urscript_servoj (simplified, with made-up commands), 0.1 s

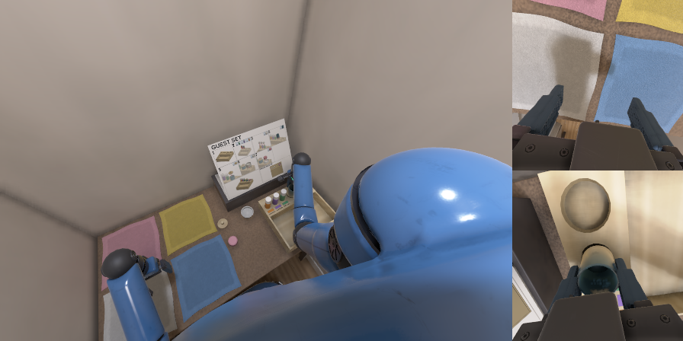R joints 34 15 87 0 -101 56, 454 -462 117, 1 0 -100, -100 0 -1, 50. L joints 4 -8 119 0 -111 -4, 377 236 147, 0 0 -100, 1 -100 0, 94. Torso joints 810. Base. Camera 97 -38 911, 55 -31 -78, -49 -87 0
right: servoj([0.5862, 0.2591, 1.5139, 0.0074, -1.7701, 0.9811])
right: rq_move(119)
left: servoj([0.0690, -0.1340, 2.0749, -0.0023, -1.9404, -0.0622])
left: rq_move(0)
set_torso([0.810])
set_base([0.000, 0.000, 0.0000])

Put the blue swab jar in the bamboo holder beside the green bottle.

right: servoj([0.5890, 0.2593, 1.5126, 0.0077, -1.7687, 0.9783])
right: rq_move(136)
